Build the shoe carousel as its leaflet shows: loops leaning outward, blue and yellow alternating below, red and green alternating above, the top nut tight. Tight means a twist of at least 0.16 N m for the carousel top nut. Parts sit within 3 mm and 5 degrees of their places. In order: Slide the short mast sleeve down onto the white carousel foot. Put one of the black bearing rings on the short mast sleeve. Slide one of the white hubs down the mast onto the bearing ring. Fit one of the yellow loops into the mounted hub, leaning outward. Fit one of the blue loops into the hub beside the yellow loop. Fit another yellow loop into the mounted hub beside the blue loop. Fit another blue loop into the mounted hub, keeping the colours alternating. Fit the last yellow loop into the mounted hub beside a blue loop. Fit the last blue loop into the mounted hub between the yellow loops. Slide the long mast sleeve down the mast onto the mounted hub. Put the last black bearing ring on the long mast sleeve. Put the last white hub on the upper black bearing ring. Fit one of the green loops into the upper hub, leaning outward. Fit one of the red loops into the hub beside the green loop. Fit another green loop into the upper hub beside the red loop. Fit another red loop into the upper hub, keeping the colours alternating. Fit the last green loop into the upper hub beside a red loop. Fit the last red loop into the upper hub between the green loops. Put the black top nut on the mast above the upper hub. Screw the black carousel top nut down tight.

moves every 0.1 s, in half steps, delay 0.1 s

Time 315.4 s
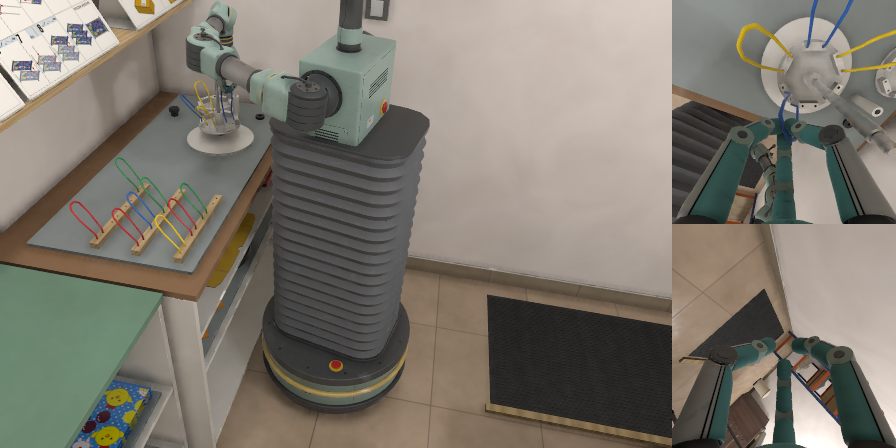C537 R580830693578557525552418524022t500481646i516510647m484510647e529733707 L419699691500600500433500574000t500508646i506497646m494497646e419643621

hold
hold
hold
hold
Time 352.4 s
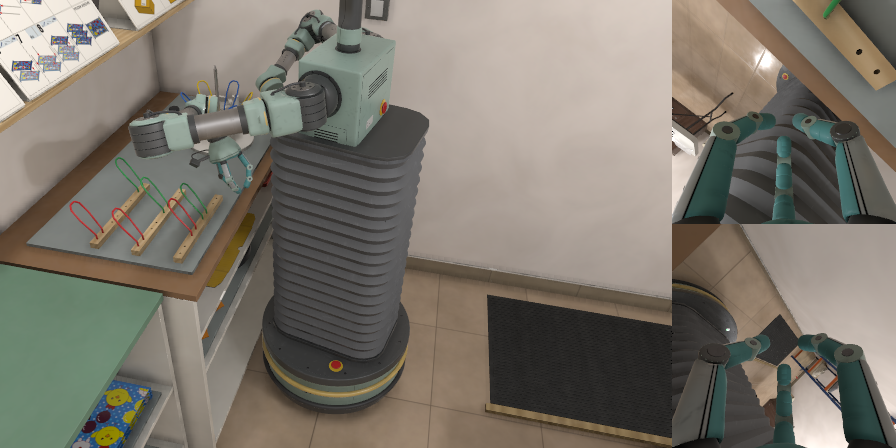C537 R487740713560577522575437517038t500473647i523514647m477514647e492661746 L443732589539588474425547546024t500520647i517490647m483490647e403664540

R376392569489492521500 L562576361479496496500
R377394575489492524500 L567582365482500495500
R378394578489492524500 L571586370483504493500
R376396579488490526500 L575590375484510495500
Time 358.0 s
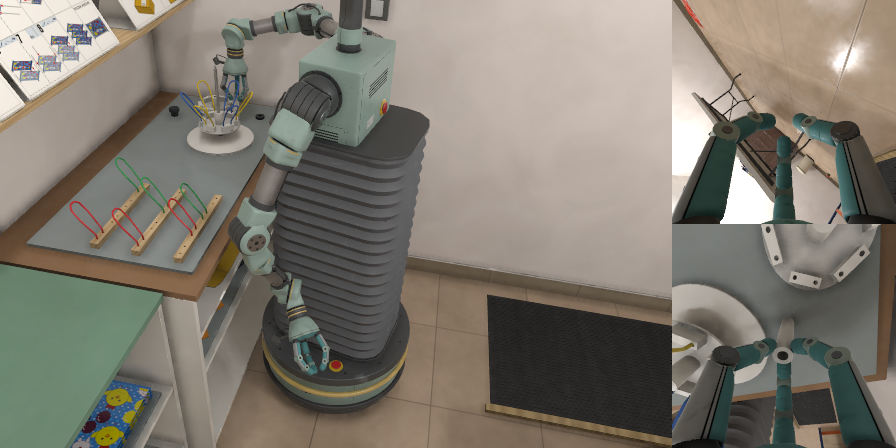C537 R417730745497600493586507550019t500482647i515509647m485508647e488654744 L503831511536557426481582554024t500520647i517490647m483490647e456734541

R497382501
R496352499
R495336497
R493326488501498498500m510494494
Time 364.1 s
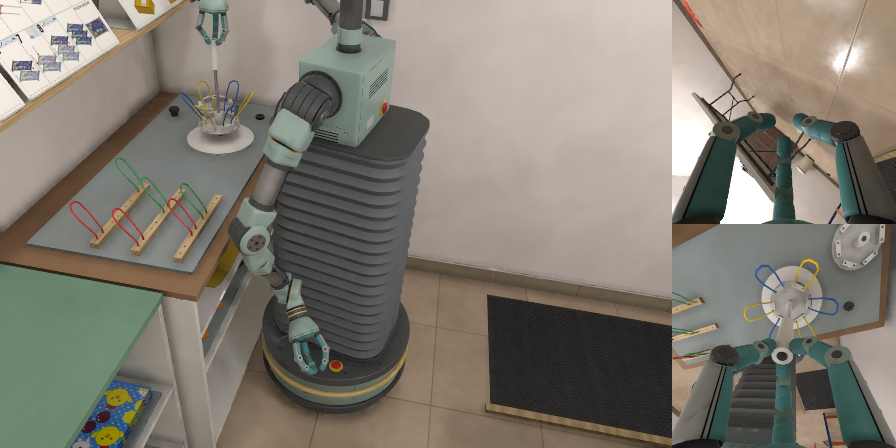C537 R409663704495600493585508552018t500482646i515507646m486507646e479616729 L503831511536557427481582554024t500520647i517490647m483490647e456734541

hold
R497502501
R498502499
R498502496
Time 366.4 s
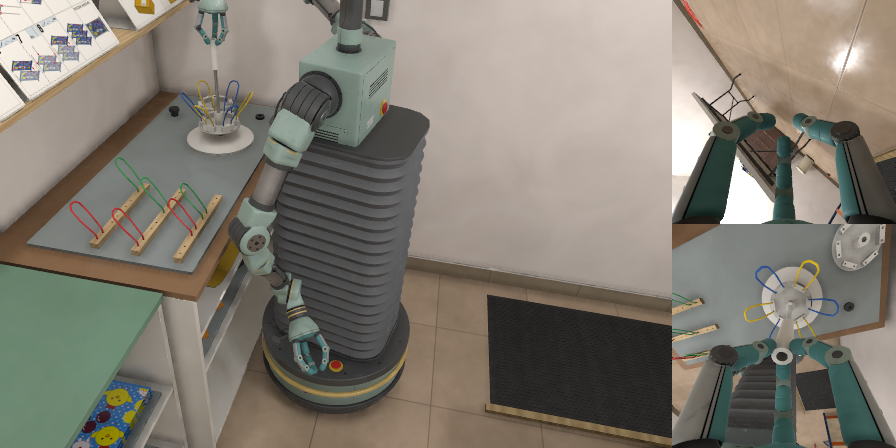C537 R409663704495600493585508552018t500482646i514507646m486507646e478616728 L503831511536557427481582554024t500520647i517490647m483490647e456734541

R502502494
R504502493
R506502494
R508502498
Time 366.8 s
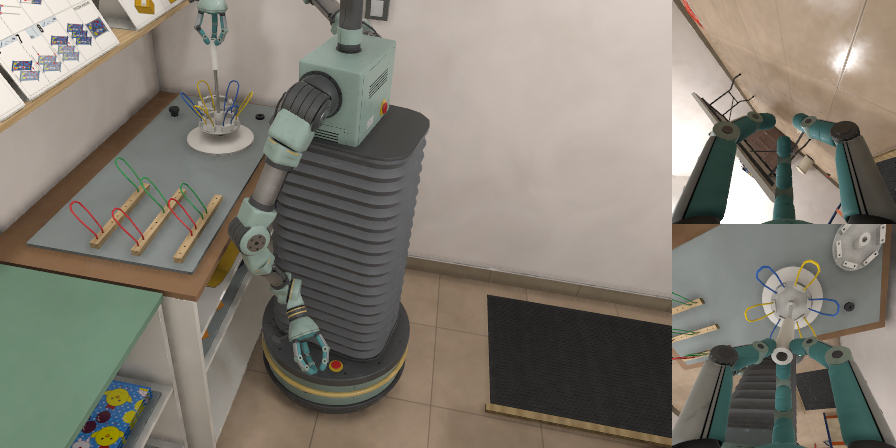C537 R408663704495600493585508552018t500482646i514508646m486507646e478616728 L503831511536557427481582554024t500520647i517490647m483490647e456734541

R509502501
R509502504
R507502504
R505502508
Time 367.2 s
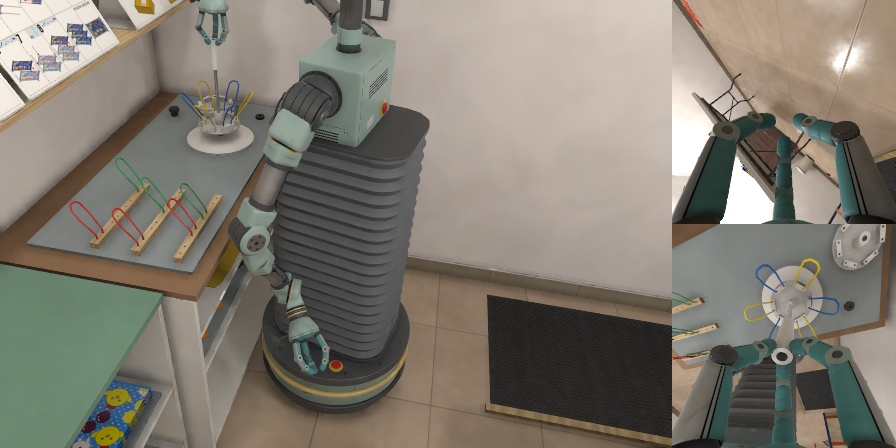C537 R409663704495600493585508552018t500482646i514507646m486507646e479616729 L503831511536557427481582554024t500520647i517490647m483490647e456734541

R500502507
R498502506
R496502502
R496502499
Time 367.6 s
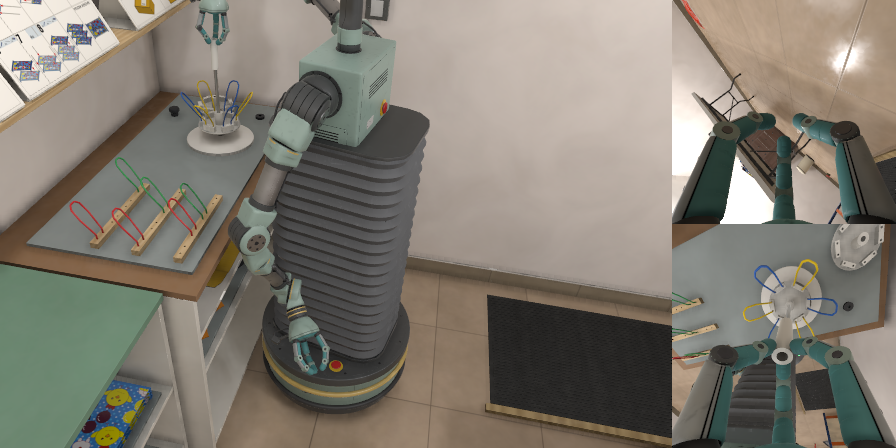C537 R409663705495600493585508552018t500482646i514508646m486507646e479616729 L503831511536557427481582554024t500520647i517490647m483490647e456734541

R495502497
R496502495
R500502493
R503502492
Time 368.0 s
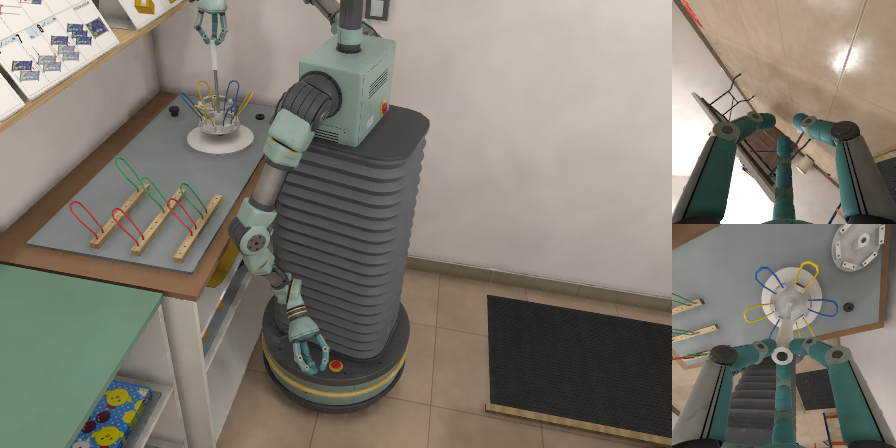C537 R408663705495600493585508552018t500482646i514508646m486507646e478616728 L503831511536557427481582554024t500520647i517490647m483490647e456734541

R505502496i492493496m508494496
R507504500
hold
R506504502
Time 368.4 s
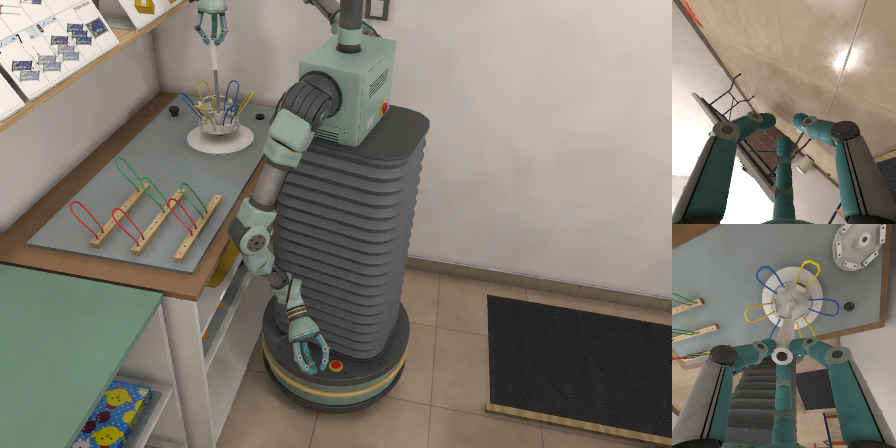C537 R408663704495600493585508552018t500482646i515508646m486507646e478616728 L503831511536557427481582554024t500520647i517490647m483490647e456734541

R504506501
R503508499
hold
hold
R503494499
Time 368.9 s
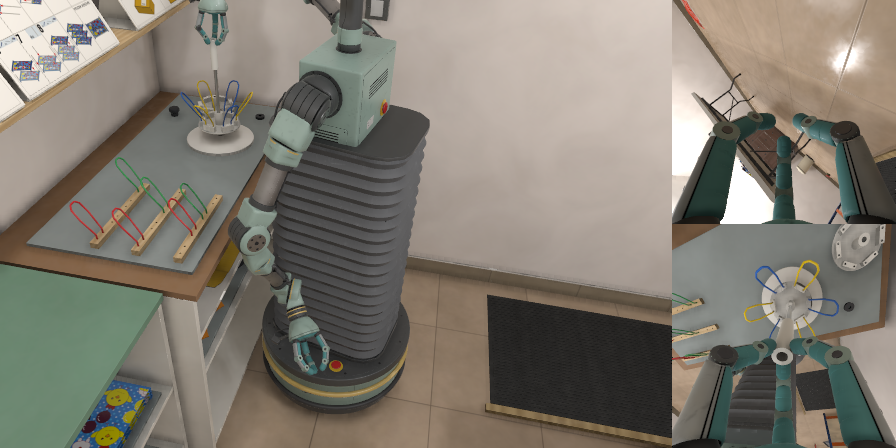C537 R409663704495600493585508552018t500482646i515508646m486507646e479616728 L503831511536557427481582554024t500520647i517490647m483490647e456734541

R503480499
R507466497
R510456495
R521456490
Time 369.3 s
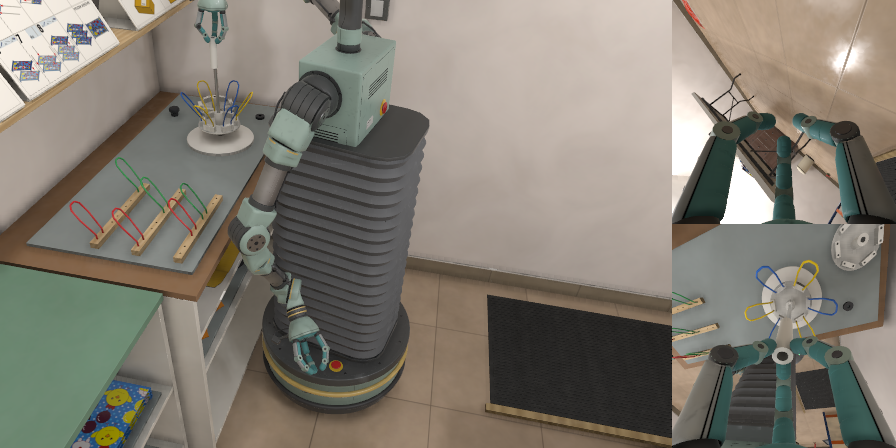C537 R409661704495600493585508552018t500482646i515508646m486508646e479615728 L503831511536557426481582554024t500520647i517490647m483490647e456734541

R528464487
R524478489
hold
R508494498
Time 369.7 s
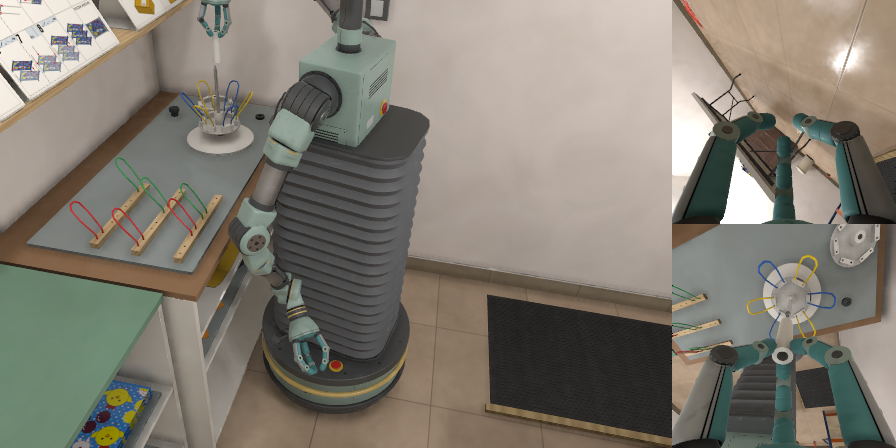C537 R412656703495600493585508552018t500482646i515508646m486508646e481611728 L503831511536557427481582554024t500520647i517490647m483490647e456734541

hold
hold
hold
hold
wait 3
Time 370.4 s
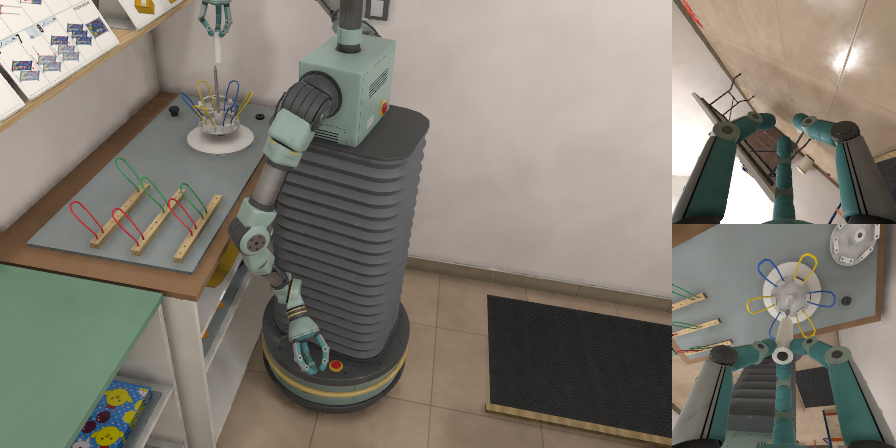C537 R412656703495600493585508552018t500482646i515508646m486508646e481611728 L503831511536557426481582554024t500520647i517490647m483490647e456734541

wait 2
R488504504502500497500
R476512508503500495500
R476522508
R482528505502500497500
R493528503
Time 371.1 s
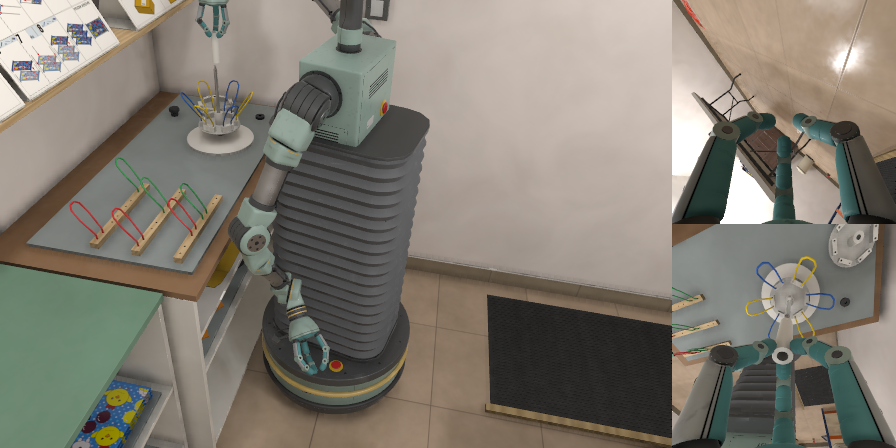C537 R409658704498600494585505552018t500482646i515508646m486508646e478612725 L503831511536557427481582554024t500520647i517490647m483490647e456734541

R500526500
R504526501
R503524499
R503516499
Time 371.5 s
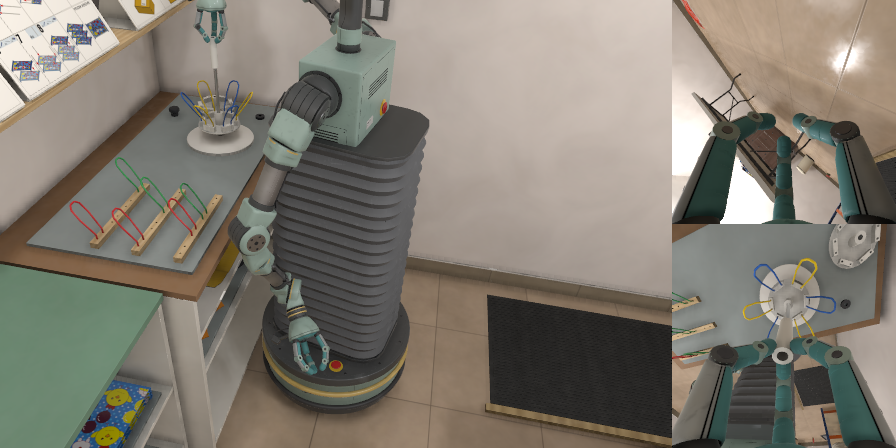C537 R409663704498600494585505552018t500482646i515508646m486508646e477615726 L503831511536557427481582554024t500520647i517490647m483490647e456734541

hold
R503502499
hold
hold
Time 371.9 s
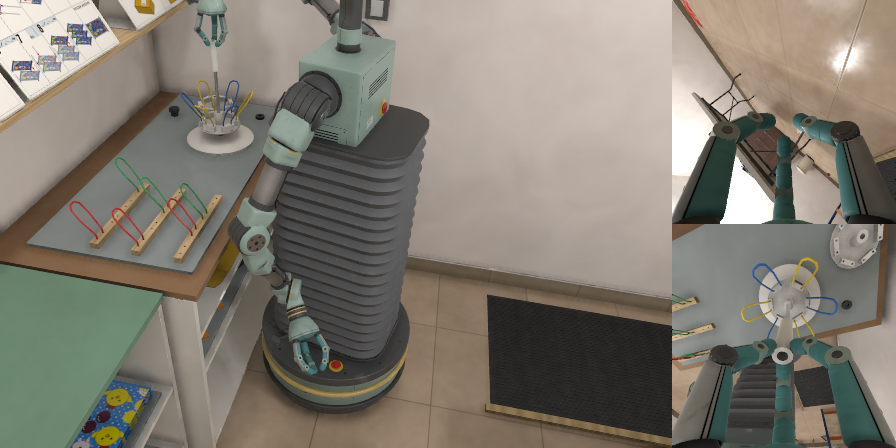C537 R408664704498600494585505552018t500482646i515508646m486508646e477615727 L503831511536557426481582554024t500520647i517490647m483490647e456734541

R503518499
R503540499
R503564499
R502576501
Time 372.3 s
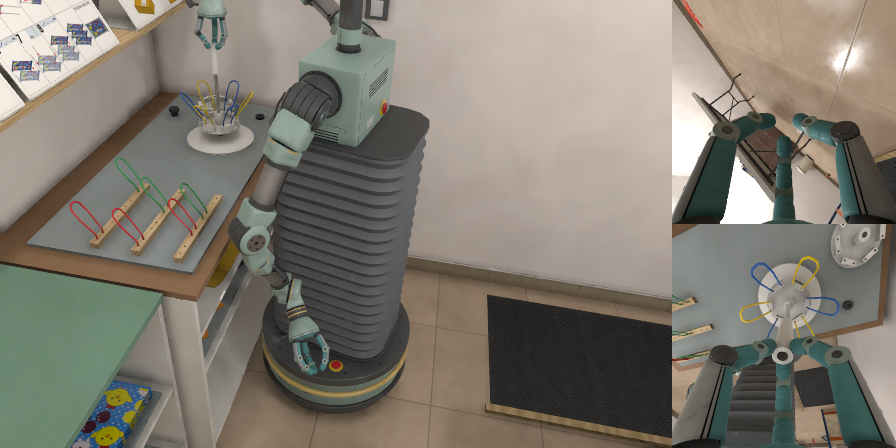C537 R408668704498600494585505552018t500482646i515508646m486508646e477617727 L503831511536557427481582554024t500520647i517490647m483490647e456734541

R503584499i491493495m507493496
R503586499
R503588499
R503588499
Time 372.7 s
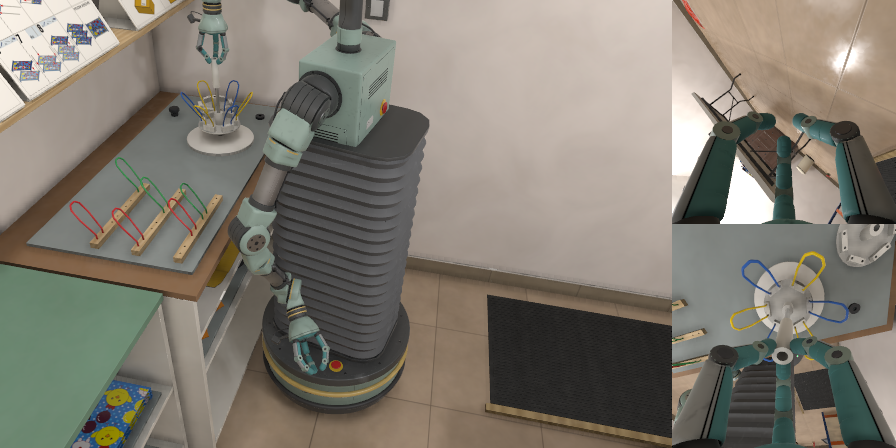C537 R408683704498600494585505552018t500482646i515508646m486507646e476626731 L503831511536557426481582554024t500520647i517490647m483490647e456734541

R503586499
R503584499
R503576499
R503564499
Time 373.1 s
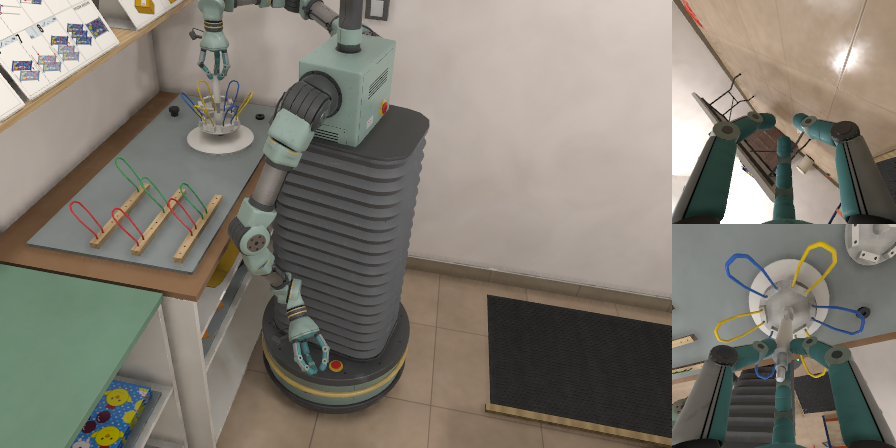C537 R408694704498600494585505552018t500482646i515508646m485507646e476632733 L503831511536557427481582554024t500520647i517490647m483490647e456734541

R503548499
R503534499
hold
R503508499
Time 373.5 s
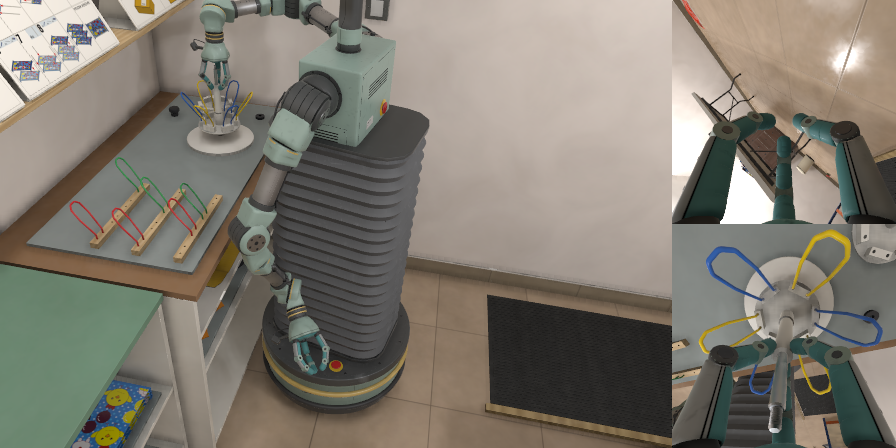C537 R408703704498600494585505552018t500482646i515508646m485507646e475638734 L503831511536557426481582554024t500520647i517490647m483490647e456734541

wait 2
Rt500505498i496497498m504497498
Rt500501500i500500501m501500500
Rt500498500i501501500m499501500
Rt500497500i502501500m497501500
Rt500496500i503501500m496501500
Rt500492500i509505500m492505500
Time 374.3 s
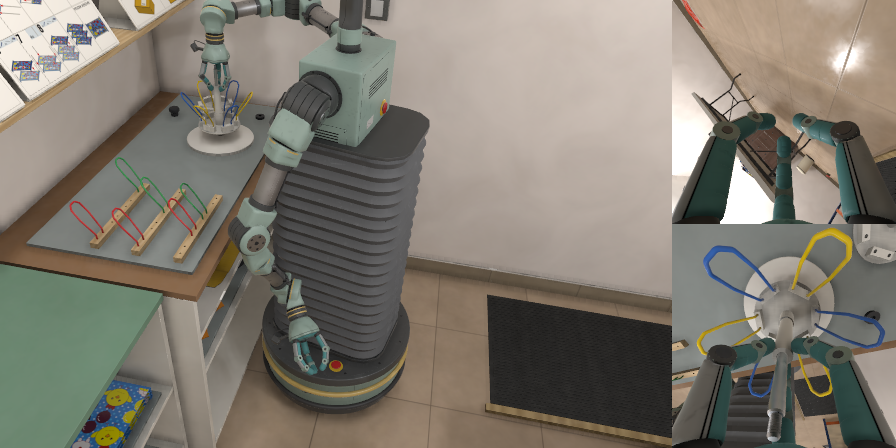C537 R409703704498600494585505552022t500480646i516509647m484509646e475638734 L503831511536557426481582554024t500520647i517490647m483490647e456734541

Rt500487500i513508500m488508500
Rt500490500
hold
hold
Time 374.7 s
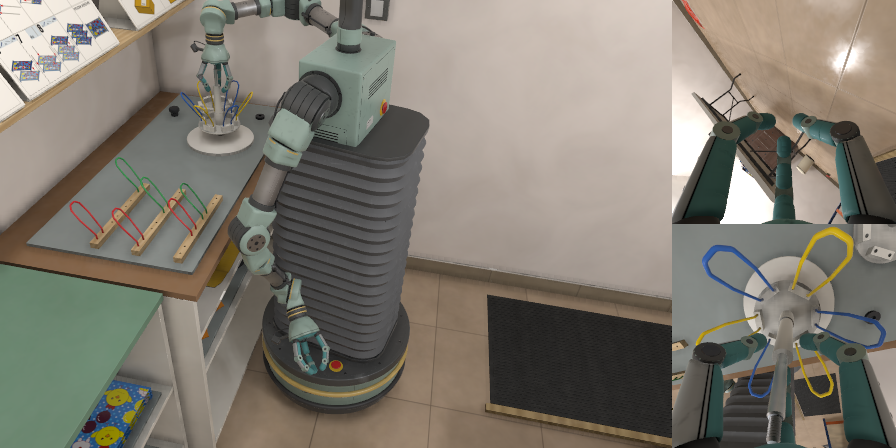C537 R409703704498600494585505552049t500467646i528516647m473516646e475638734 L503831511536557427481582554024t500520647i517490647m483490647e456734541

R502484501
R503462502
R505440518501514498500
R509428544502538494500
